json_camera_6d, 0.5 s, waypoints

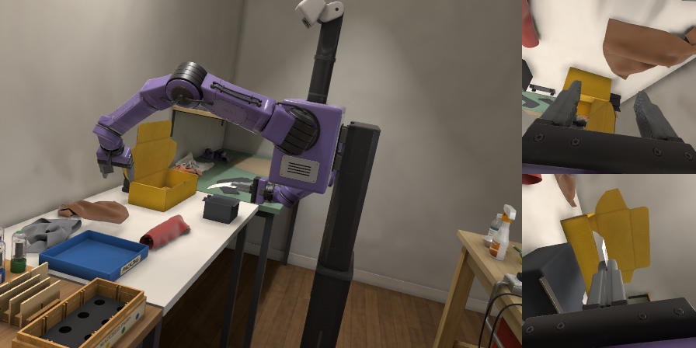R -100 44 1586, -96 -19 19, 15 -97 -21, 0. L -473 4 1372, -13 64 75, -99 -17 -3, 75. Base. Camera 554, 17 -96 -22
{"right": {"position": [-0.100, 0.044, 1.586], "rotation": [-0.221, 0.173, -0.960, 0.146, -0.967, -0.208], "gripper": 0.000}, "left": {"position": [-0.473, 0.004, 1.372], "rotation": [-0.112, 0.747, -0.655, -0.985, -0.170, -0.026], "gripper": 0.075}, "base": [0.000, 0.000, 0.000]}

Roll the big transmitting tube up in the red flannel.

{"right": {"position": [-0.084, 0.055, 1.612], "rotation": [-0.220, 0.170, -0.960, 0.105, -0.975, -0.197], "gripper": 0.003}, "left": {"position": [-0.403, 0.056, 1.354], "rotation": [-0.207, 0.491, -0.846, -0.975, -0.173, 0.138], "gripper": 0.078}, "base": [0.000, 0.000, 0.000]}
